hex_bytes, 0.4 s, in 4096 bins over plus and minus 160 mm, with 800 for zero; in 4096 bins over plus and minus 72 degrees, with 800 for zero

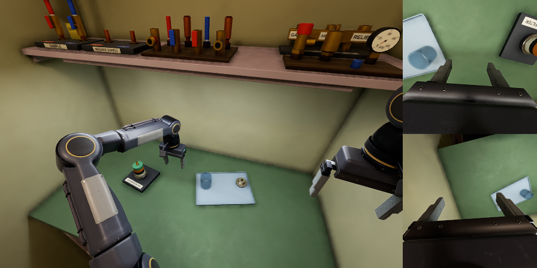R 308 325 195, 0 100 0, -91 0 41, 110. L -128 596 551, -1 100 0, -95 -1 33, 74. Base. Camera 741, 0 60 80, 100 0 0

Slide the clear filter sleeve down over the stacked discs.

7FE7FC80180080080000071938D8EA800800800535800800800
